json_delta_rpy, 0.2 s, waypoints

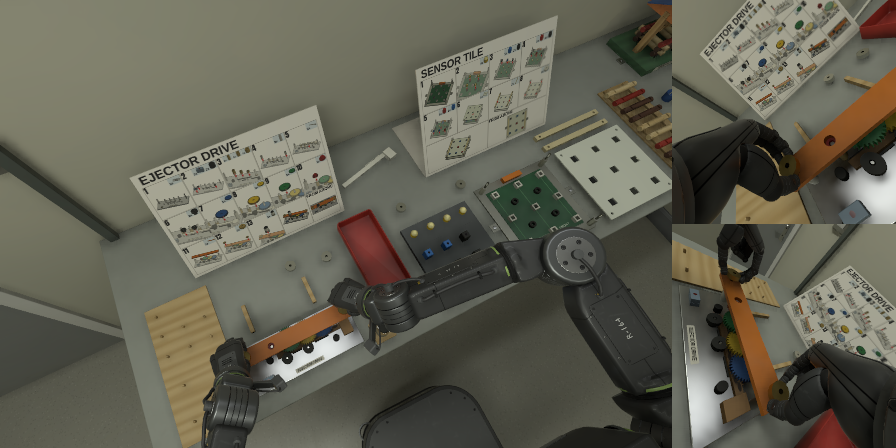R 502 142 83, 0 0 -100, 80 60 0, 11, tips 13 22 104, 13 55 105, 6 37 58, -8 34 52, -17 33 47. L 493 379 82, 0 0 -100, -100 -3 0, 19, tips 13 -24 104, 20 -57 105, 5 -55 104, -8 -34 52, -17 -33 48. Base. Camera 343 233 940, 37 -17 -91, -42 -91 0

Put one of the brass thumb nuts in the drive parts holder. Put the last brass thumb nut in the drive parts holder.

{"right": {"position": {"x": 0.6, "y": 0.2, "z": 1.1}, "grip": 0.00, "thumb": {"thumb_x": 1.9, "thumb_y": 18.3, "thumb_z": -5.1}, "index": {"index_x": 2.5, "index_y": -15.7, "index_z": -4.9}, "middle": {"middle_x": 0.0, "middle_y": 0.0, "middle_z": -3.0}, "ring": {"ring_x": 0.0, "ring_y": 0.1, "ring_z": -1.2}, "little": {"little_x": 0.0, "little_y": 0.0, "little_z": -2.0}}, "left": {"position": {"x": 0.5, "y": 0.1, "z": 1.9}, "rotation": {"roll": 0.0, "pitch": -0.1, "yaw": 0.0}, "grip": 0.06, "thumb": {"thumb_x": 2.0, "thumb_y": -16.8, "thumb_z": -5.0}, "index": {"index_x": -1.2, "index_y": 7.9, "index_z": -1.9}, "middle": {"middle_x": -0.1, "middle_y": 6.8, "middle_z": -1.9}, "ring": {"ring_x": 0.0, "ring_y": 0.0, "ring_z": -2.0}, "little": {"little_x": 0.4, "little_y": 0.0, "little_z": -1.1}}, "base": {"forward": 0.0, "left": -0.1, "turn_left": 0.0}}
